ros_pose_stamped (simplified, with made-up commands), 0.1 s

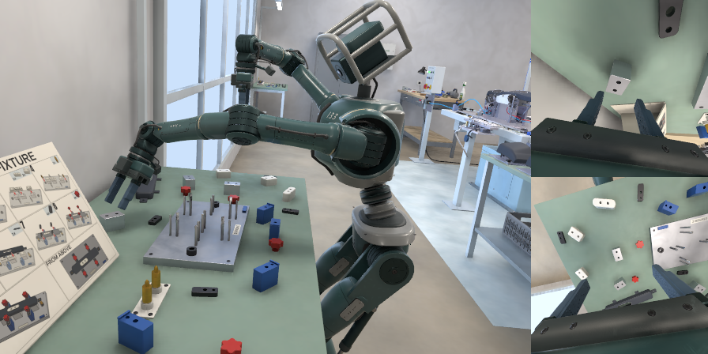R 399 -122 306, 0 0 -100, 0 100 0, 110. L 691 241 78, 33 45 -83, -80 60 0, 54. Base. Camera 259 1290 482, 3 -96 -28, -100 -5 7
right_pose: {position: {x: 0.3985, y: -0.1223, z: 0.3056}, orientation: {x: 0.001, y: 1.000, z: 0.001, w: 0.001}}
right_gripper: {position: 0.1100}
left_pose: {position: {x: 0.6913, y: 0.2410, z: 0.0780}, orientation: {x: -0.428, y: 0.855, z: 0.133, w: 0.262}}
left_gripper: {position: 0.0543}
base: {forward: 0.0000, left: 0.0000, turn_left: 0.000}

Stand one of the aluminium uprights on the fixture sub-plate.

right_pose: {position: {x: 0.3984, y: -0.1223, z: 0.3056}, orientation: {x: 0.001, y: 1.000, z: 0.001, w: 0.000}}
left_pose: {position: {x: 0.7030, y: 0.2402, z: 0.0784}, orientation: {x: -0.388, y: 0.870, z: 0.119, w: 0.280}}
base: {forward: -0.0001, left: 0.0002, turn_left: 0.000}
